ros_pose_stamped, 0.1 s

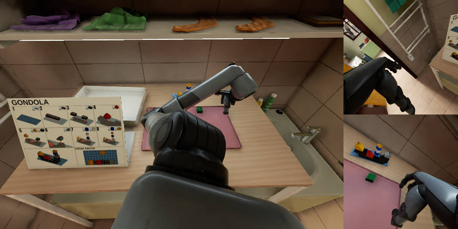R -44 -673 110, 0 0 -100, 4 -100 0, 41, tips 17 7 117, 27 85 119, 6 44 75, -13 40 66. L 552 87 348, 0 0 -100, -100 0 0, 96, tips 17 13 122, 29 -106 123, 6 -107 125, -18 -107 121. Base. Head -75 45. Camera 72 -79 594, 19 -69 -70, -96 -27 0
right_pose: {position: {x: -0.0443, y: -0.6729, z: 0.1095}, orientation: {x: 1.000, y: 0.018, z: 0.002, w: 0.000}}
right_gripper: {position: 0.0407}
right_thumb: {thumb_x: 0.0168, thumb_y: 0.0073, thumb_z: 0.1169}
right_index: {index_x: 0.0272, index_y: 0.0848, index_z: 0.1188}
right_middle: {middle_x: 0.0056, middle_y: 0.0441, middle_z: 0.0746}
right_ring: {ring_x: -0.0131, ring_y: 0.0401, ring_z: 0.0664}
left_pose: {position: {x: 0.5518, y: 0.0867, z: 0.3484}, orientation: {x: 0.707, y: -0.707, z: 0.000, w: 0.001}}
left_gripper: {position: 0.0960}
left_thumb: {thumb_x: 0.0169, thumb_y: 0.0127, thumb_z: 0.1220}
left_index: {index_x: 0.0291, index_y: -0.1060, index_z: 0.1235}
left_middle: {middle_x: 0.0056, middle_y: -0.1069, middle_z: 0.1246}
left_ring: {ring_x: -0.0180, ring_y: -0.1070, ring_z: 0.1210}
base: {forward: 0.0000, left: 0.0000, turn_left: 0.000}
head: {pan: -1.302, tilt: 0.779}

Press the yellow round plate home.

right_pose: {position: {x: -0.0442, y: -0.6732, z: 0.1058}, orientation: {x: 1.000, y: 0.017, z: 0.002, w: 0.001}}
right_gripper: {position: 0.0409}
right_thumb: {thumb_x: 0.0170, thumb_y: 0.0075, thumb_z: 0.1174}
right_index: {index_x: 0.0272, index_y: 0.0856, index_z: 0.1181}
right_middle: {middle_x: 0.0056, middle_y: 0.0441, middle_z: 0.0747}
right_ring: {ring_x: -0.0133, ring_y: 0.0400, ring_z: 0.0661}
left_pose: {position: {x: 0.5516, y: 0.0866, z: 0.3485}, orientation: {x: 0.707, y: -0.707, z: 0.000, w: 0.000}}
base: {forward: -0.0001, left: 0.0000, turn_left: 0.000}
